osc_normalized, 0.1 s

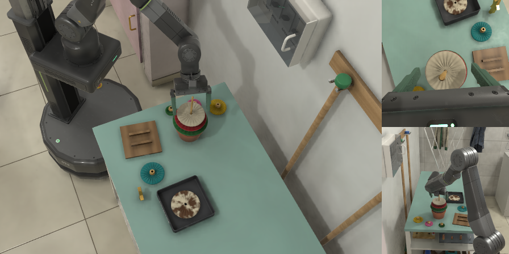R 613 -133 173, 25 -38 -89, -82 -57 0, 110. Base. Camera 887 -887 1454, -17 47 -87, 91 42 5

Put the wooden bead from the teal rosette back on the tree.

[-0.023, -0.088, 0.086, -0.001, 0.003, -0.015, -1.00, 0.000, 0.000, 0.000]
